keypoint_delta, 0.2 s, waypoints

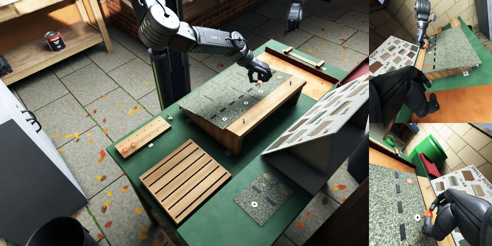R 246 650 738, 12 98 -15, 98 -14 -13, 8, tips 15 24 90, 15 52 92, 5 37 55, -8 35 49, -18 34 45. L 407 605 1014, 0 100 0, 33 0 94, 8, tips 14 -25 90, 15 -54 92, 5 -36 62, -9 -34 55, -18 -33 50. Base. Camera 1625, -6 76 65, 100 8 0

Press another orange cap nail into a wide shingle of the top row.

R507508500507498499492500501t500502499i501496499m500500500r500499500l500500500 L500500500t500500500i501500500m500500500r500499500l500500500 B500500500
